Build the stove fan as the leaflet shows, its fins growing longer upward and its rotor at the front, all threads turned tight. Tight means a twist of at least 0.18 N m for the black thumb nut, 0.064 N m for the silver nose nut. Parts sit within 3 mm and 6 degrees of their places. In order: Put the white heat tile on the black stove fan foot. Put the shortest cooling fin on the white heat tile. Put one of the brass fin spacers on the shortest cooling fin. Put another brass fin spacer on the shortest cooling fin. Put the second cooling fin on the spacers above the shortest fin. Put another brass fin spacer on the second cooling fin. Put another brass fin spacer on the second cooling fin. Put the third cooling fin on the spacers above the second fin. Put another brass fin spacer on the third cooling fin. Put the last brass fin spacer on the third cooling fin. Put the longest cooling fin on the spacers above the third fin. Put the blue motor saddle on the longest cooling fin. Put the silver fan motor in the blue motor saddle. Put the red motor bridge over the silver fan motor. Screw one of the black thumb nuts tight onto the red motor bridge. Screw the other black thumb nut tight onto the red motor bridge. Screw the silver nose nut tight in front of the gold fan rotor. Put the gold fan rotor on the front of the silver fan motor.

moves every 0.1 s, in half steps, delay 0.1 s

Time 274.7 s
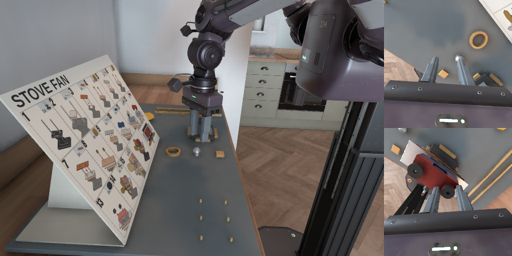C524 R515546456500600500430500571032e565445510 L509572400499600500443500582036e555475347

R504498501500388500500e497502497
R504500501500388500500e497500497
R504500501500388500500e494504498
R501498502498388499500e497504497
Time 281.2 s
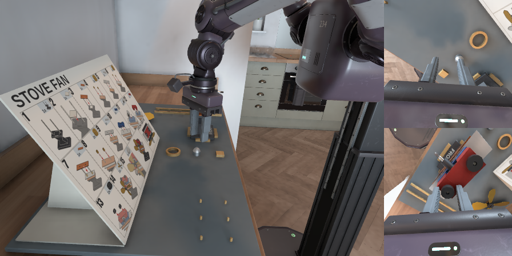C524 R515546456500600500427500431032e566444509 L509572400499600500443500582036e555475347

R501500502
hold
R502500501500512500500
R502500501500552500500
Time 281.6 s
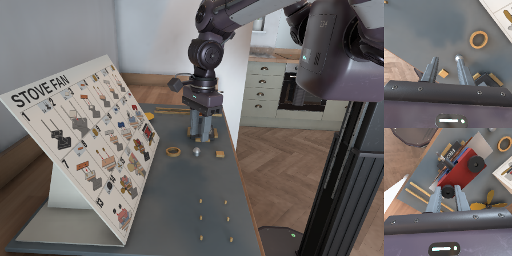C524 R515546456500600500428500431025e566444509 L509572400499600500443500582036e555475347

R502500501500592500500
R502500501500610500500
R502500501499614502500
R502500501499614502500
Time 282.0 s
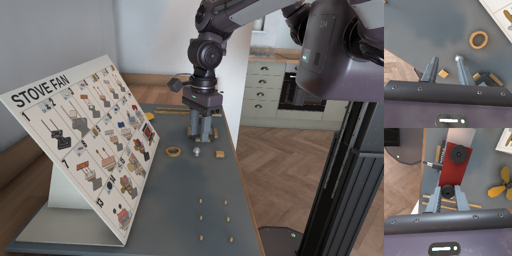C524 R515546456500600500402500482025e562448512 L509572400499600500443500582036e555475347

R502500501499612502500
R502500501499612502500
R502500501499612502500
R502500501499612502500
